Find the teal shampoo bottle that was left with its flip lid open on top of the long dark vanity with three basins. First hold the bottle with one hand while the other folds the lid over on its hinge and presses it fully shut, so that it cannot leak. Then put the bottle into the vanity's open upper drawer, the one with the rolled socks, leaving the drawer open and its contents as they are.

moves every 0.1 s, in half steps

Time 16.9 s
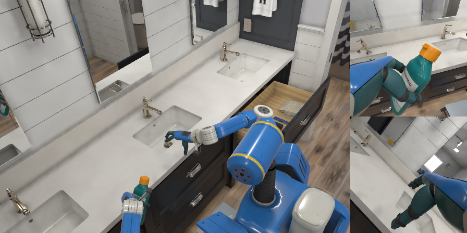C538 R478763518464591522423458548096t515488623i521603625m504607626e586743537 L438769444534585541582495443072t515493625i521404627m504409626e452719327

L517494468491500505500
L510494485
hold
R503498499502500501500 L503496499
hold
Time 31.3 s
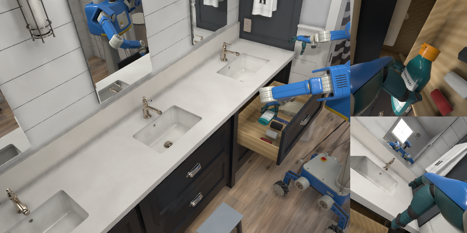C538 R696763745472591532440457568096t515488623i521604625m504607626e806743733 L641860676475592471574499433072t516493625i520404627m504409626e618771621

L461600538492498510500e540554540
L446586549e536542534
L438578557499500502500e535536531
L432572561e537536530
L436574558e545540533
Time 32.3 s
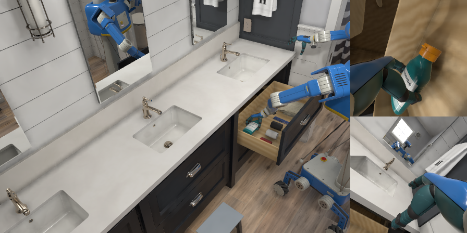C538 R696763745472591532440457568096t515488623i521604625m504607626e806743733 L620900695472590468575499434072t515493625i521404627m505409626e642793637

L498524499
L500510500
L501502498
hold
hold
hold
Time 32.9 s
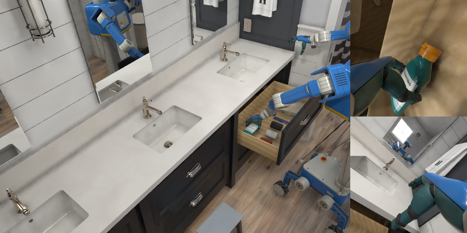C538 R696763745472591532440457568096t515488623i521604625m504607626e806743733 L620903695472591468575500433072t515493625i521404627m505409626e645796637

hold
L500494500
Lt500482499
L500494500
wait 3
L501498498
L501504498
L501508498
L502508501
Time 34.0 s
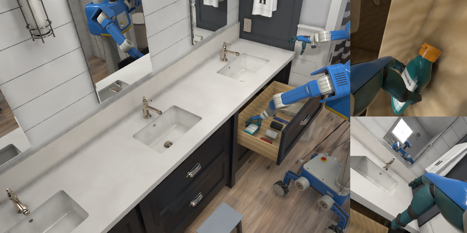C538 R696763745472591532440457568096t515488623i521604625m504607626e806743733 L620904695472591468575500433072t515493625i521404627m505409626e647797638

L500506500
L501506498
L501508498t501481499i499504501
L501508498
L501508498
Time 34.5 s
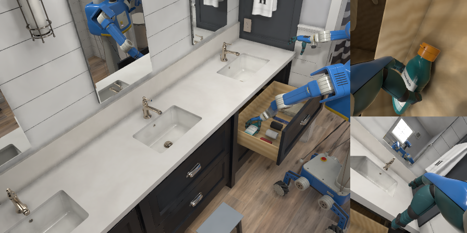C538 R696763745472590532440457568096t515488623i521604625m504607626e806743733 L619907695472591468575500434072t516493625i521404627m505409626e651799638

L503508499
L503494499
hold
hold
hold
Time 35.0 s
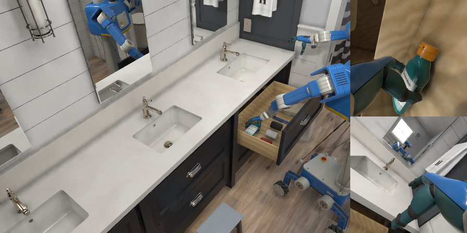C538 R696763745472591532440458568096t515488623i521604625m504607626e806743733 L619907695472591468575500434072t516493625i520403627m505409626e651799638

hold
hold
hold
Lt500490500i500503501m500506500
L503496499t500499500i500501500m500501500
Lt500502500i500498500m500498500
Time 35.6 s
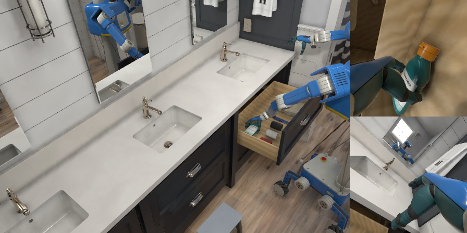C538 R696763745472590532440457568096t515488623i521604625m504607626e806743733 L619907695472591468575500434073t516494625i520403627m505409626e651799638

Lt500503500m500496500
Lt500511500i500496499m500489500
Lt500513499i501495498m500491499
Lt499509499i501495498
Li501496498
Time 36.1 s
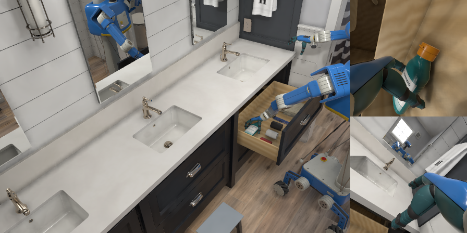C538 R696763745472590532440457568096t515488623i521604625m504607626e806743733 L620907695472591468575500433093t516507624i521400626m505398626e651799638

L501490498
L501476498i500494498
L499454497i500495498
L499432497i500499500
L505414493
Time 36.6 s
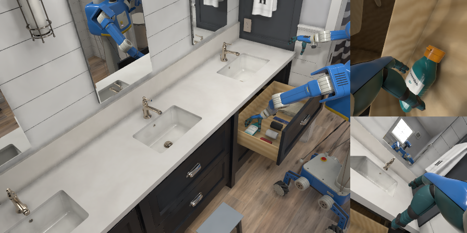C538 R696763745472590532440457568096t515488623i521604625m504607626e806743733 L620900695472591469575500433096t515509624i521398626m505398625e643795636

L518400481e425438478
L535400467e431438474
L549408453e443446470
L559416444e454458469
L564418442e464464472
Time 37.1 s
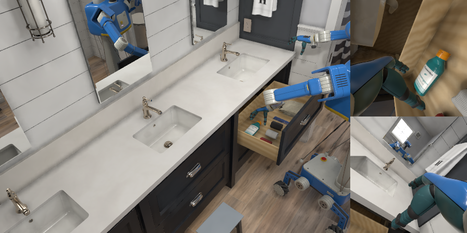C538 R696763745472590532440457568096t515488623i521604625m504607626e806743733 L628877687472591469575500433096t515509624i521398626m505398625e627781629

L564418442e469468475
L559414444501500498500e473466476
L552404452503500497500
L540396460507500494500
L529394471508498490500
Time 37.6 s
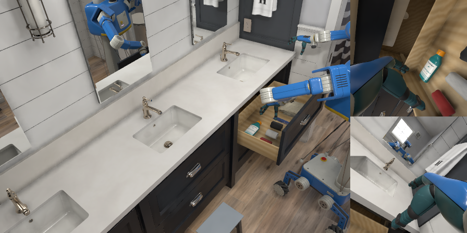C538 R696763745472590532440457568096t515488623i521604625m504607626e806743733 L642855675474592472574501433096t515509624i521398626m505398625e619772621

L516398483509498489500e471444471
L508408490508500490500e476446475
L502422494507500492500e479450477
L501444496507500494500
L501472498
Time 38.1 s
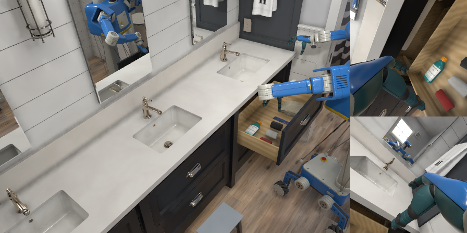C538 R696763745472590532440457568096t515488623i521604625m504607626e806743733 L644835673481596479575500433096t515509624i521398625m505398625e613760614

L501490498
hold
hold
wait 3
L503500499
hold
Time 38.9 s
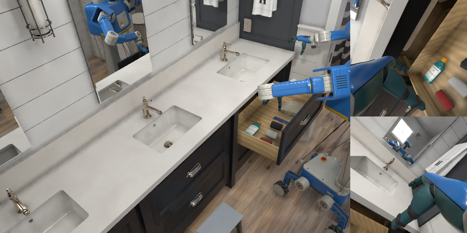C538 R696763745472590532440457568096t515488623i521604625m504607626e806743733 L644834673481596479575500433096t515509624i521398625m505398625e613759614

L501498498
hold
hold
hold
hold
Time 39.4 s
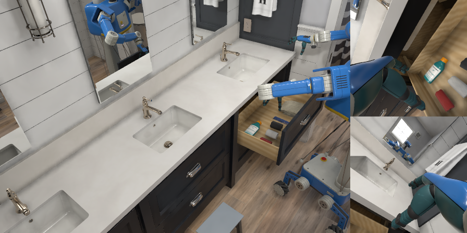C538 R696763745472590532440457568096t515488623i521604625m504607626e806743733 L644834673481596479575500433096t515509624i521398625m505398625e613759614

hold
hold
hold
hold
hold
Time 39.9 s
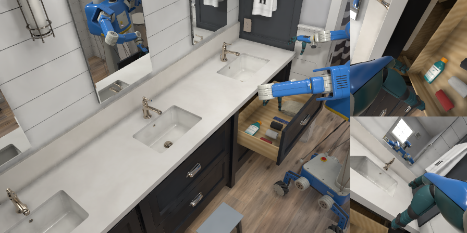C538 R696763745472590532440457568096t515488623i521604625m504607626e806743733 L644834673481596479575500433096t515509624i521398625m505398625e613759614

done
